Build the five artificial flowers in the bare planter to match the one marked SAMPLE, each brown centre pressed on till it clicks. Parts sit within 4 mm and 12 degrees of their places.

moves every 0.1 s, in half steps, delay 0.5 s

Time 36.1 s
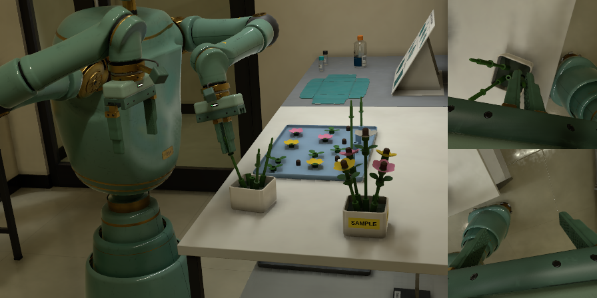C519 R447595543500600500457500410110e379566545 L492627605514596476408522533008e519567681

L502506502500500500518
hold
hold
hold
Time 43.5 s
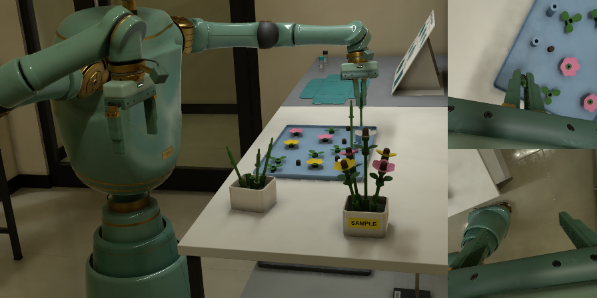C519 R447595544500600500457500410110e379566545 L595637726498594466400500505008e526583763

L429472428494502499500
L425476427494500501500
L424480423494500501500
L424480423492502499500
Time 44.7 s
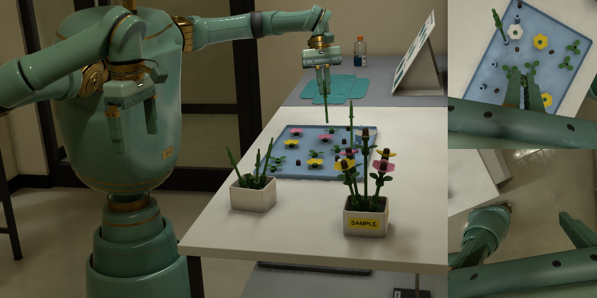C519 R447595544500600500457500410110e379566545 L561618690501591458400504505008e520576774

L424494421492502499500
L424496421494502499500
L426496423494500497500
L426498423492500497500
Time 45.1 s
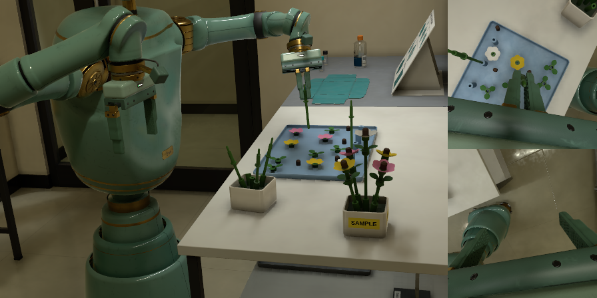C519 R447595544500600500457500410110e379566545 L545616673503588453400505505008e523576769

L426500423492502499500
L426502423494502499500
L428506422494500499500
L433510424494500499500
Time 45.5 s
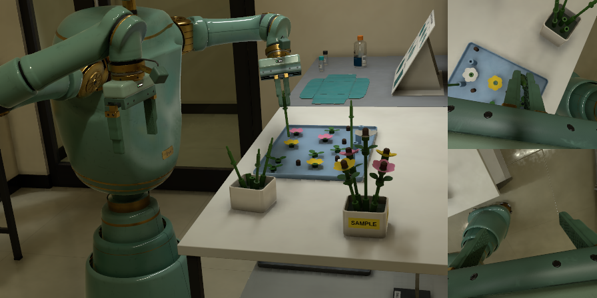C519 R447595543500600500457500410110e379566545 L527615654504586449400508505008e531576754

L439514433
L453516446496500498500
L470520461
L483520473
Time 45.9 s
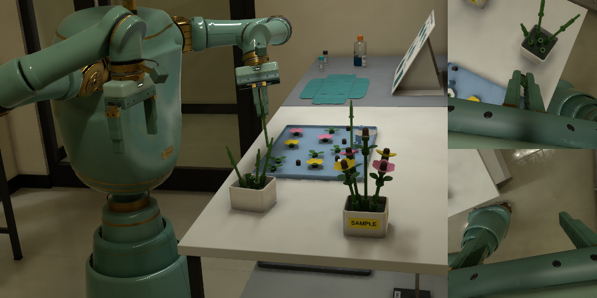C519 R447595543500600500457500410110e379566545 L513616639505583445401509505008e534577740

L493514487
L498508496
hold
hold
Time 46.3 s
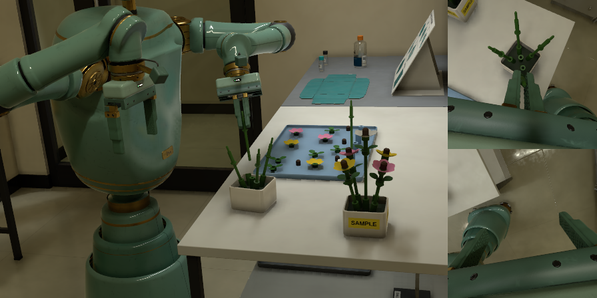C519 R447595543500600500457500410110e379566545 L502619626506582443401510505008e535578721

hold
hold
hold
hold
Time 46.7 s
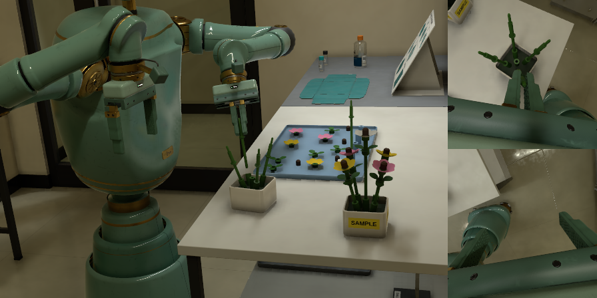C519 R447595543500600500457500410110e379566545 L500622623506581442401510505008e534581717

hold
hold
L500508500
L502518496
L502518496
L500512498
L500508498
L500506498
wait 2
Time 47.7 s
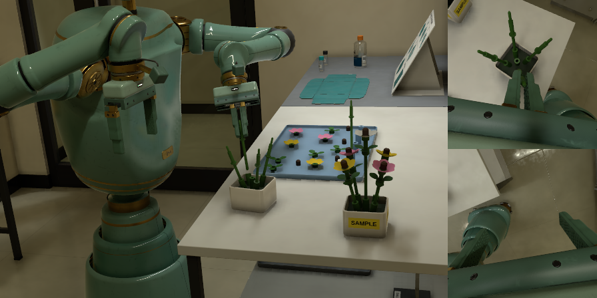C519 R447595543500600500457500410110e379566545 L501624623506582442401510505008e534582717

hold
L500510498
L501522494
L501526494
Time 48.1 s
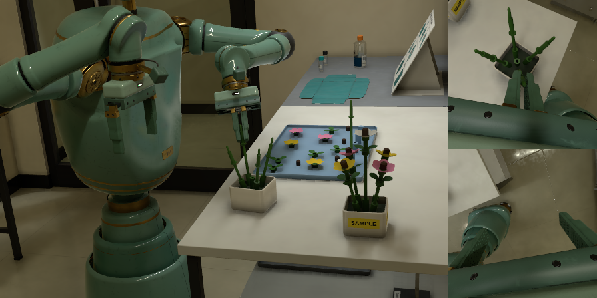C519 R447595543500600500457500410110e379566545 L501626622506582442401510505008e533584717

L501522494
L502514498
L502506498498500500518
L500500500
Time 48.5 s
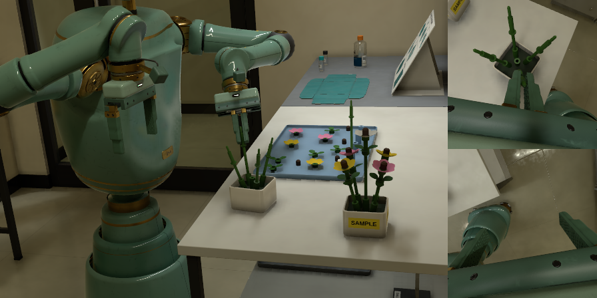C519 R447595543500600500457500410110e379566545 L501628622506582442401510505008e533585716

hold
hold
hold
hold
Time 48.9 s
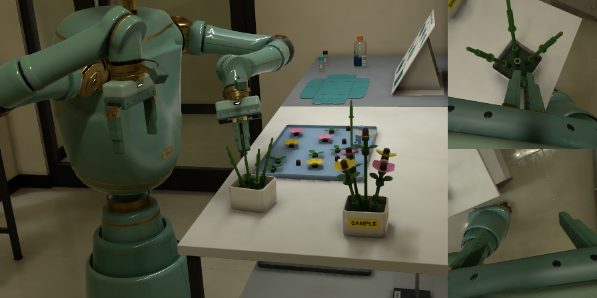C519 R447595543500600500457500410110e379566545 L501632621506582442401510505008e533588716

L499480506
L495462513
L496456518502502500500
L500462526504504502500
L512472543504504502500
L522484560504506502529
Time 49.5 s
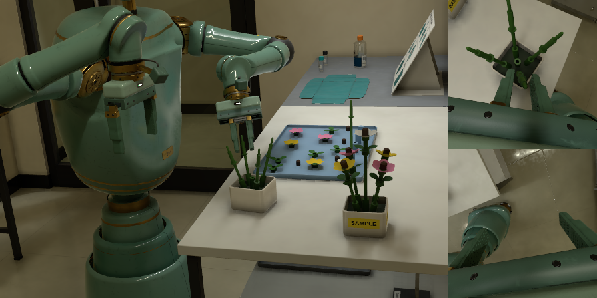C519 R447595543500600500457500410110e379566545 L501632621506581442401510505026e533589716

L529508574506508503500
L538528581508512503500
L540546581508512503500
L539554577508512503500
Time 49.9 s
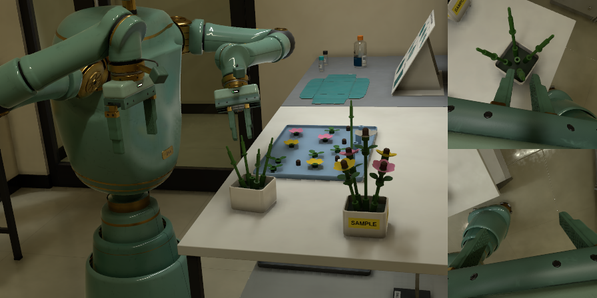C519 R447595543500600500457500410110e379566545 L501624624505582443401510506026e534582719

L537560573510512503500
L537564569510512503500
L536568563510512503500
L532566557508510501500
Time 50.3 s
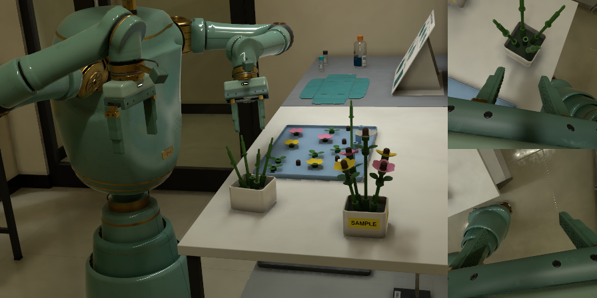C519 R447595543500600500457500410110e379566545 L507625639500584446401508513055e534582735

L526562546506508501500
L519554534506506501500
L512546521
L507536511502502500500
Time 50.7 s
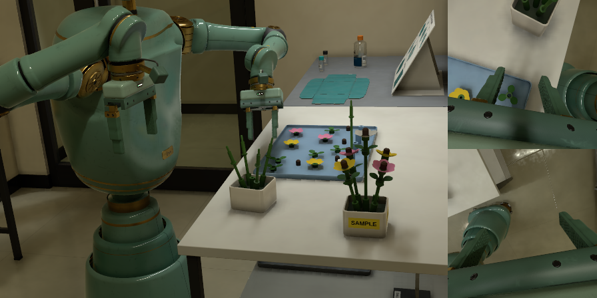C519 R447595543500600500457500410110e379566545 L515637655493587452403504522055e530587753

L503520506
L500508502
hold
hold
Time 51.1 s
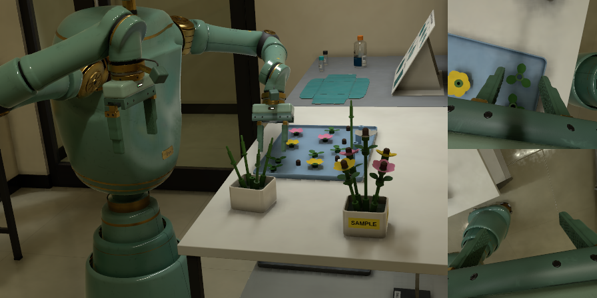C519 R447595544500600500457500410110e379566545 L521651665488589457404501529055e526591760

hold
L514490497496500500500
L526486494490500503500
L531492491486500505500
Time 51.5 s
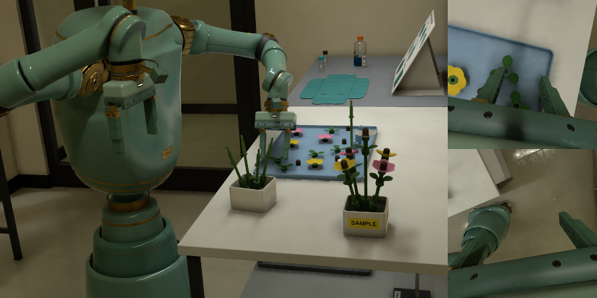C519 R447595543500600500457500410110e379566545 L522656666488590458404501530055e525593760

L531500491486500505500
L520504496
L508502499
hold
